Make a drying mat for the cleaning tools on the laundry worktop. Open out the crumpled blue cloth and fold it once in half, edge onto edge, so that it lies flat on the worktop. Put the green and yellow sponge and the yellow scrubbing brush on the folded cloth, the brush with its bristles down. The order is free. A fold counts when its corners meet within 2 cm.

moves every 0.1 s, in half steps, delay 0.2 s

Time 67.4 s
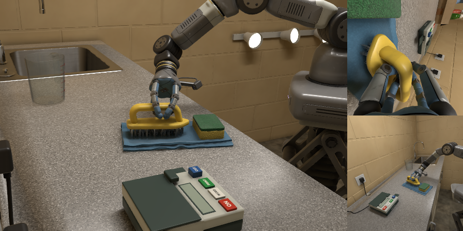C523 R496593467498551414436434462020t500487623i515500626m500521627r489500624e554523514

Rt500493499i504500500m500504499r496500500
Rt500491500i504500500m500504499r496500500
Rt500491500i504500500m500504499r496500500
Rt500491500i504500500m500504499r496500500
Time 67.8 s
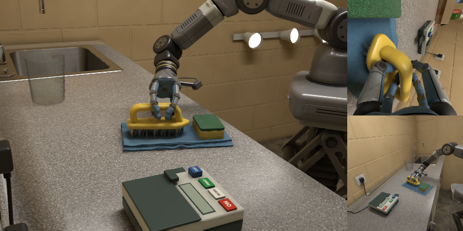C523 R496593467498551414436434462030t500481622i518500626m500524627r485500624e554523514

Rt500490500i504500499m500504499r496500499
Rt500489500i504500499m500504499r496500499
Rt500487501i504500499m500504499r496500499
Rt500485501i505500499m500504499r495500500
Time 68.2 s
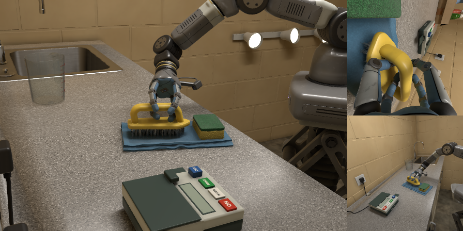C523 R496593467498551414436434462047t500469622i523500625m500529625r481500623e554523514

Rt500485502i505500500m500505499r494500500
Rt500489503i506500500m500505500r494500500
Rt500494503i507500500m500506499r494500500
Rt500497503i507500500m500506499r493500501
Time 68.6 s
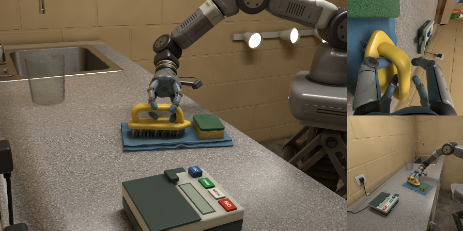C523 R495592467498551414436433462057t500464622i528500625m500534624r475500623e554523514

Rt500498503i507500500m500506500r493500501
Rt500498502i508500500m500507500r494500500
Rt500498501i508500500m500507500
Rt500496499i508500500r498500500
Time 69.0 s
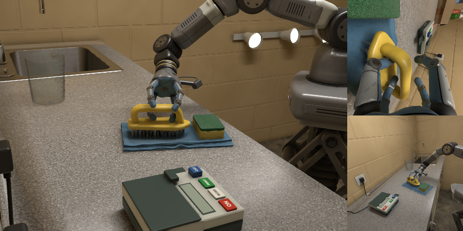C523 R496592467498551414436434462061t500467625i536500625m500541624r467500623e554523514

Rt500495497i507500500
hold
Rt500494497
Rt500494500
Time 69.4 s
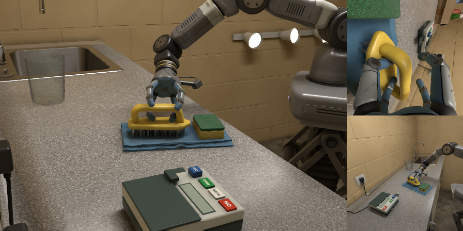C523 R496592467498551414436434462066t500466622i545500625m500546624r465500623e554523514

Rt500494502
R504502498t500499504
R502496506t500504504
R501490516t500504503
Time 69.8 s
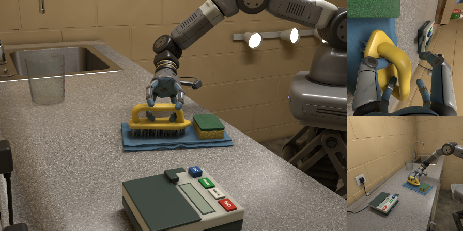C523 R496592467498551414436434462067t500465621i545500625m500546624r465500623e554523514

R501478532t500503503
R504466548502500500500t500499500i501500499
R510458552508500500500t500497499
R518454545514500499500t500496498
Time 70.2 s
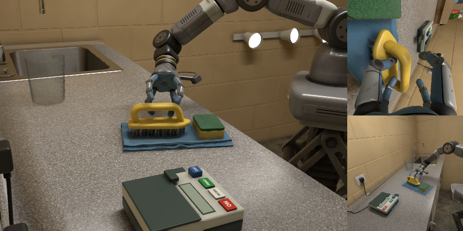C523 R495588474498552415436434461063t500469625i546500625m500546624r465500623e555520518

R531450525522500499500
R542450506530500501500
R548450492534500500500
R551450486534500498500
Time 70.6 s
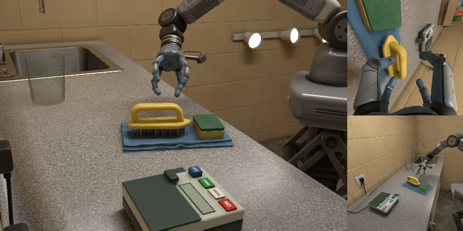C523 R501577482498565424436441451067t500465623i546500624m500546624r465500623e563504518

R549450484534500498500
R549450484532500499500
R551450484530500499500
R549454484528500499500
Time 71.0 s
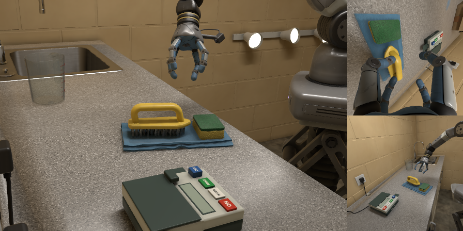C523 R512566480498582443435455438067t500465623i546500624m500546624r465500623e576489512

R530472489518498499500
R510490496
hold
hold
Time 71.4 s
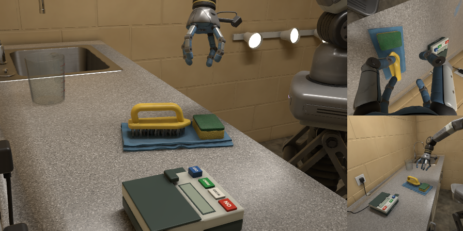C523 R518560478498589454436464432067t500465623i546500624m500546624r465500623e584484510

R504502496
hold
hold
hold
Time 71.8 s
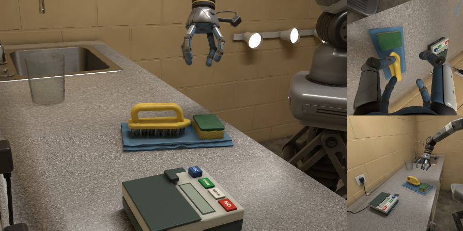C523 R518560478499589454436464432067t500465623i546500624m500546624r465500623e584484510

hold
hold
hold
hold
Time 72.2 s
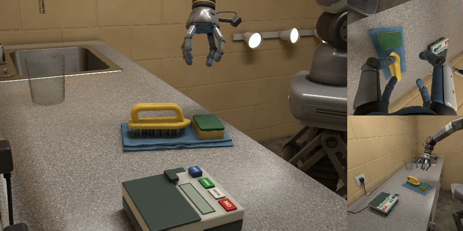C523 R518560478499589454436464432067t500465623i546500624m500546624r465500623e584484510

hold
hold
hold
hold
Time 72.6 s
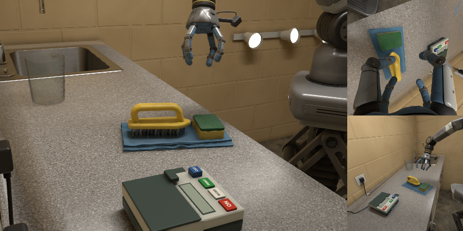C523 R518560478499589454436464432067t500465623i546500624m500546624r465500623e584484510

done
